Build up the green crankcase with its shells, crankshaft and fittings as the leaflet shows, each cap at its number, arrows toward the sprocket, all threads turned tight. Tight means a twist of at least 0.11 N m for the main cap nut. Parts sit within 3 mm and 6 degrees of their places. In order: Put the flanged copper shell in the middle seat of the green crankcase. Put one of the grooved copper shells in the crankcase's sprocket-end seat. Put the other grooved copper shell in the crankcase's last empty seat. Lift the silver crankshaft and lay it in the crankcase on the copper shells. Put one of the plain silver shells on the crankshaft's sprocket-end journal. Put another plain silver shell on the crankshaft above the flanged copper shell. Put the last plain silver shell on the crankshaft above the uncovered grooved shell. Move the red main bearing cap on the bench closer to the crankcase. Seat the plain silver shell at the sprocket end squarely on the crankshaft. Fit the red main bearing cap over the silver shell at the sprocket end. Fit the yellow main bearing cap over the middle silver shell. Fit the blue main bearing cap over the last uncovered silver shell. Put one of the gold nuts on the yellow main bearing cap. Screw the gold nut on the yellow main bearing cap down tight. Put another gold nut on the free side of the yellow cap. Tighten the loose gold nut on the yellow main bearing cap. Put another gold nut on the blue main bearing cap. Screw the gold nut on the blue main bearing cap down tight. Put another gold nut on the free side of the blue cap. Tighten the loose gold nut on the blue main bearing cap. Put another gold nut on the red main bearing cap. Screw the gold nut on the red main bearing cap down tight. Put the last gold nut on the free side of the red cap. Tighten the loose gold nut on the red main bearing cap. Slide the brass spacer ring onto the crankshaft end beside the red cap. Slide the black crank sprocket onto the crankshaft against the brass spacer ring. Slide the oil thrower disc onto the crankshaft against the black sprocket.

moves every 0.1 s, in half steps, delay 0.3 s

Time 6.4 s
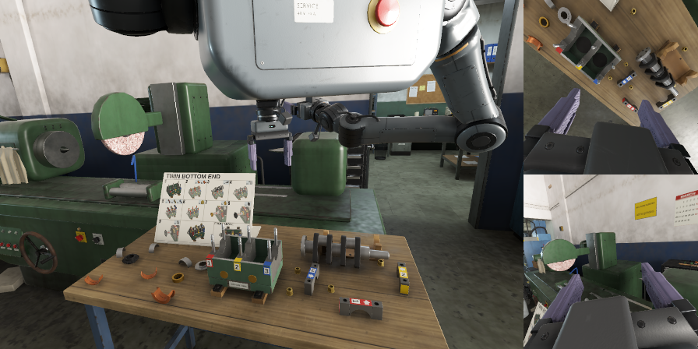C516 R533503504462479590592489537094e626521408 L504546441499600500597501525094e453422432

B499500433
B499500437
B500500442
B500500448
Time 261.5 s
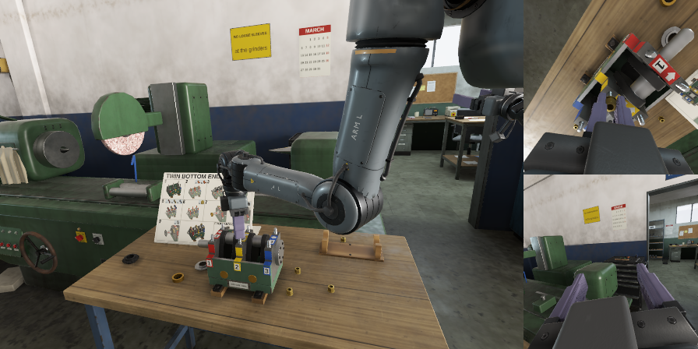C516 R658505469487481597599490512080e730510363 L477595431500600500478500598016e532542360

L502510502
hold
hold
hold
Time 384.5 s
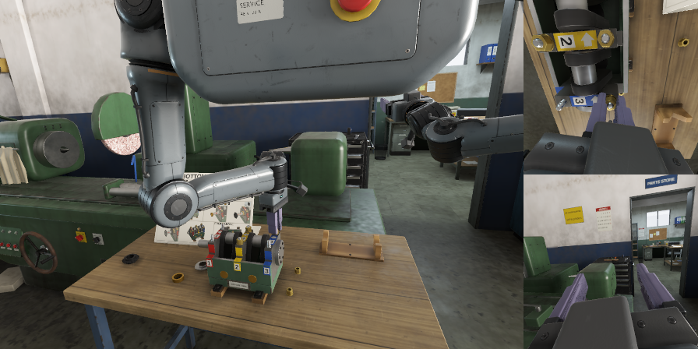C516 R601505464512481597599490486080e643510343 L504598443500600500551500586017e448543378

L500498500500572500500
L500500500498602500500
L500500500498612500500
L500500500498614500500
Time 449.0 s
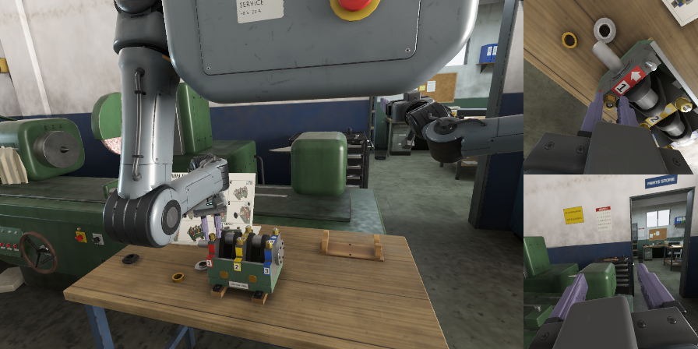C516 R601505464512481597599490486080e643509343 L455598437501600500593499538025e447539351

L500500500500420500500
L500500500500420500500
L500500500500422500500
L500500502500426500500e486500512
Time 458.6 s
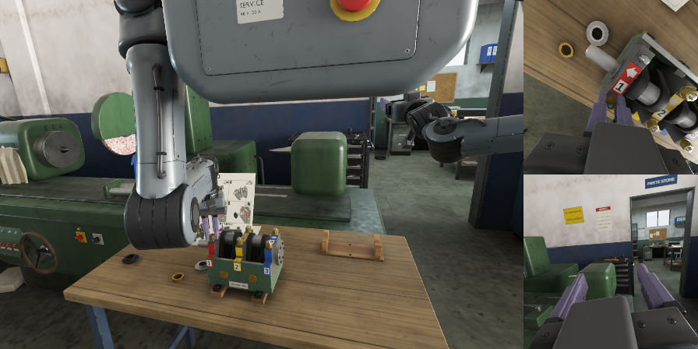C516 R601505464512481597598490486080e643510343 L455598437500600500600500502016e457539346

L500500498498598500500
L500500498498560500500
L500500498498520502500
hold
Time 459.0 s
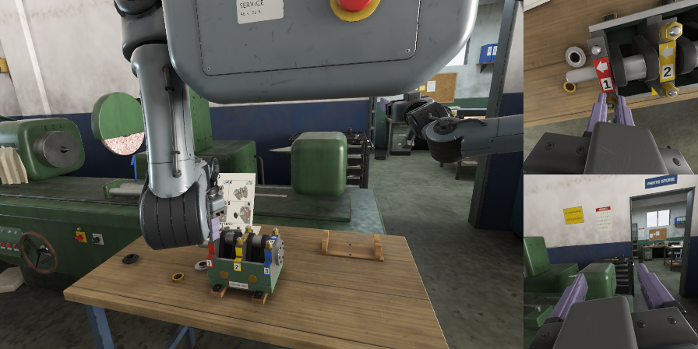C516 R601505464512481597598490486080e643510343 L455598437500600500563500423016e463539347

hold
L500498498500498500510
L500498498500500500509
hold
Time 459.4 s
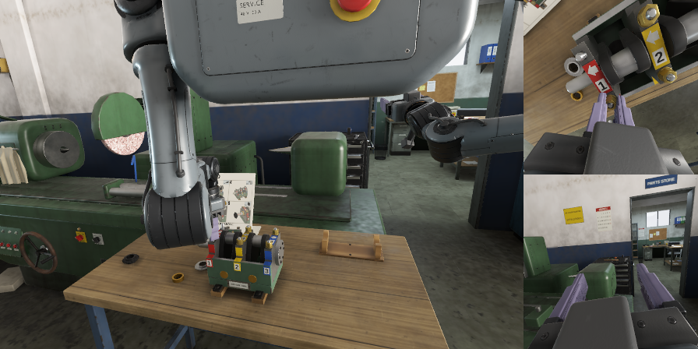C516 R601505464512481597599490486080e643510343 L455598437500600500556500417016e463539348

hold
hold
hold
L500498502500492500500
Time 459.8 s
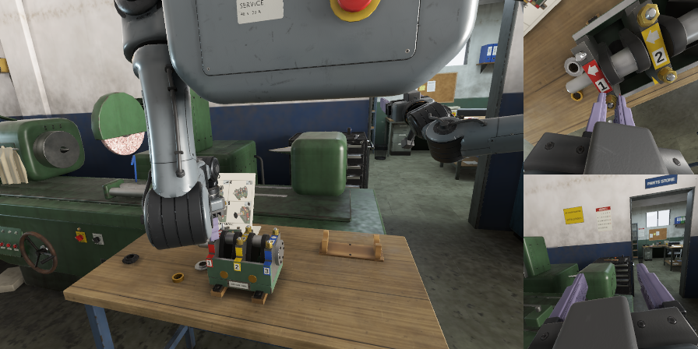C516 R601505464512481597599490486080e643509343 L455598437500600500556500417025e463539348

L500496502500452500500
L500496500500412500500
L500498500500394500500
L500498500502392500500
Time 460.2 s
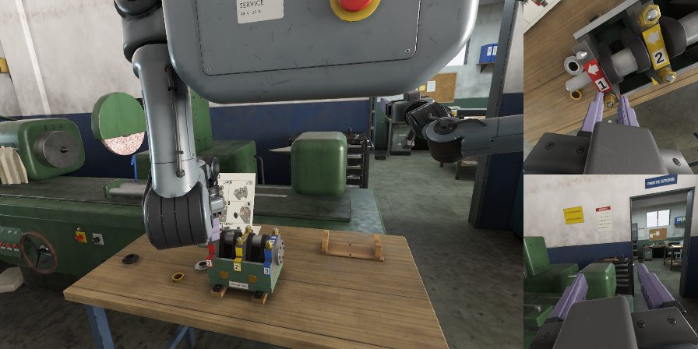C516 R601505464512481597599490486080e643509343 L455598437500600500562500422025e463539348

L500498500502392502500
L500500498500390500500
L500500500500390500500
L500500500500392500500
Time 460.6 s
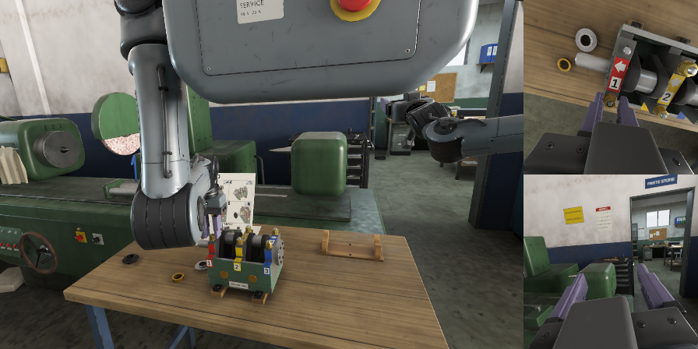C516 R601505464512481597599490486080e643509343 L455597437500600500600500500025e457539346

L498500500500392500500
L500500500502392500500
L502500502502392502500
L500500500500392502500
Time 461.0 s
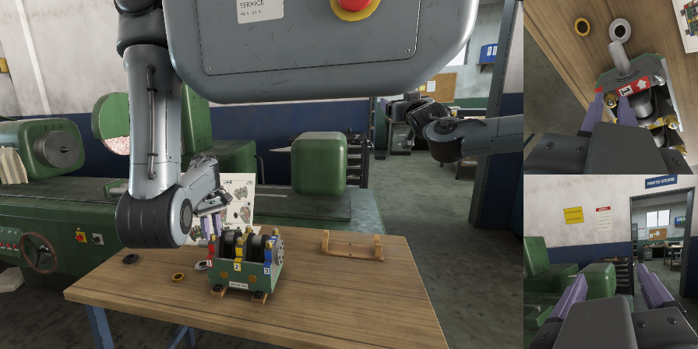C516 R601505464512481597599490486080e643510343 L455597437500600499574500568025e454539347

L498500500500392500500
L500500500500392500500
L502500500500392500500
L500500500502392500500
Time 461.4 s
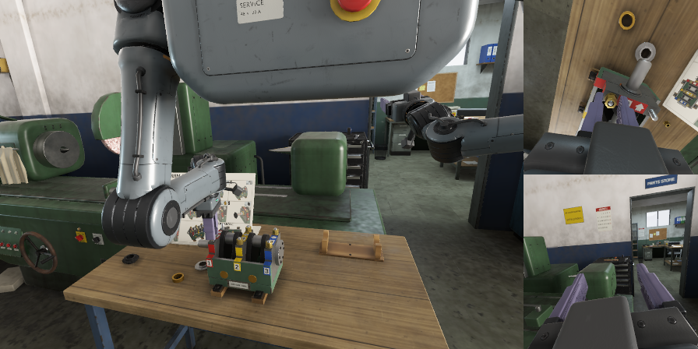C516 R601505464512481597599490486080e643510343 L455597437500600500499500600025e448539349

L500500500502390502500
L500500500500392502500e477500521
L498502502500392500500
L500506500500398500500
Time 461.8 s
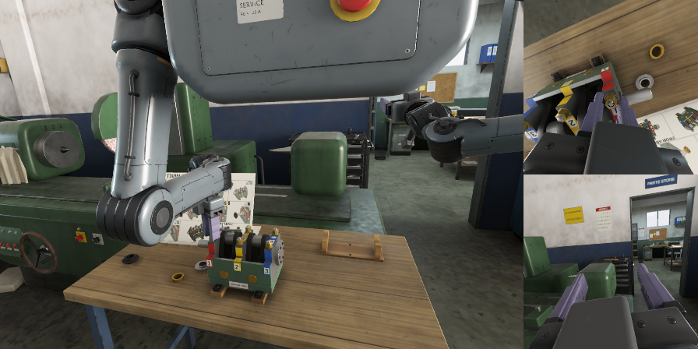C516 R601505464512481597599490486080e643510343 L455597437500600500425500566025e444540353

L502504500500438500500
L500500500500480500500
hold
hold
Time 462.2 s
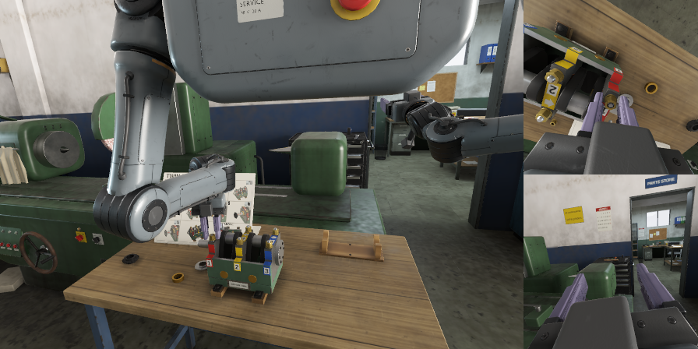C516 R601505464512481597599490486080e643509343 L455598437500600500400500493025e439540358

L500500500500502500475
hold
hold
hold
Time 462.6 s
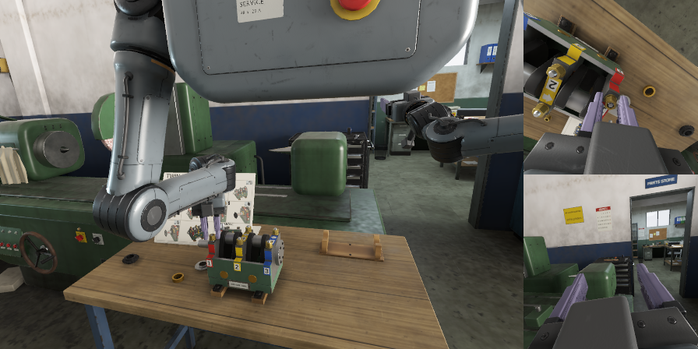C516 R601505464512481597599490486080e643509343 L455598437500600500400500492025e439540358

hold
hold
L500500500500506500500
L500500500500544500500
L500500500500586500500
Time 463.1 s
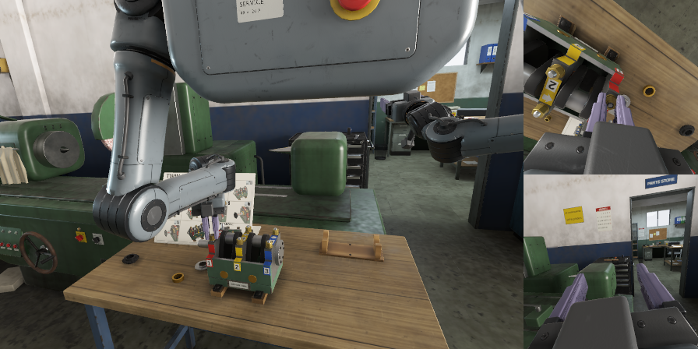C516 R601505464512481597599490486080e643509343 L455598437500600500400500493016e439540358

L502500500498604500500
L502500500498606500500
L502500500500606500500
L502500500498606498500
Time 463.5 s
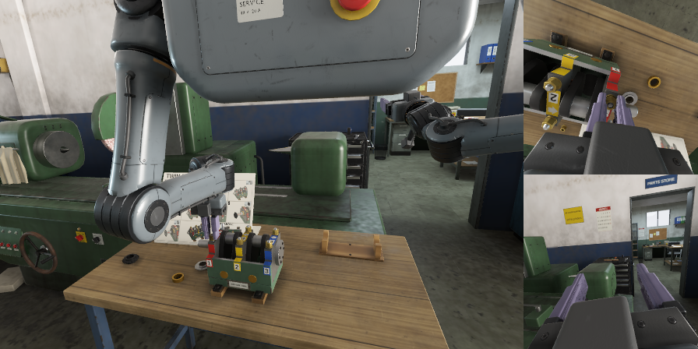C516 R601505464512481597599490486080e643509343 L455598437500600500407500536016e442540355

L502500500498606498500
L502500500498606500500
L502500498498606500500
L502500498498606498500
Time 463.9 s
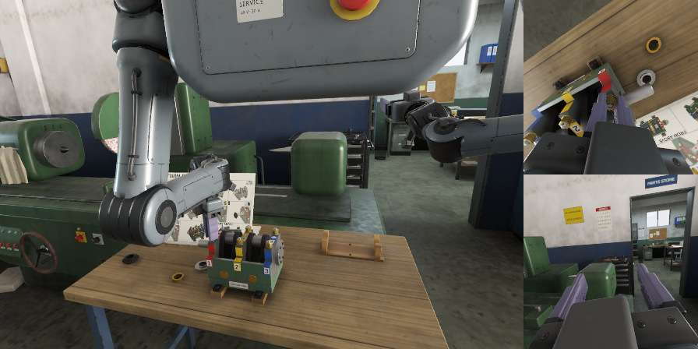C516 R601505464512481597599490486080e643509343 L455598437500600500453500588016e446539351

L502500498498606498500
L502500498498606500500
L502500498498606500500
L502500498496604499500
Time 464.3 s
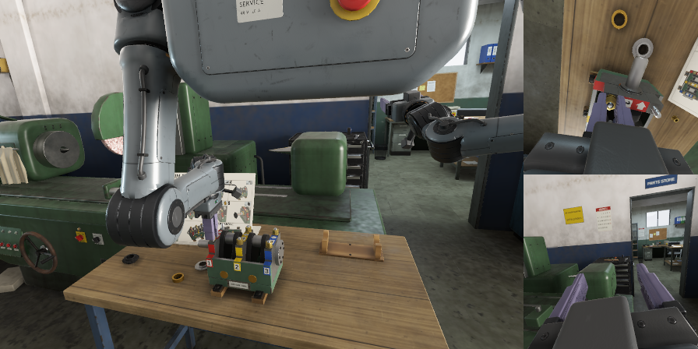C516 R601505464512481597599490486080e643509343 L455598437500600500542500591016e452539347

L503500496496606499500
L503500496498606500500
L503500496498606500500
L501500496496606499500
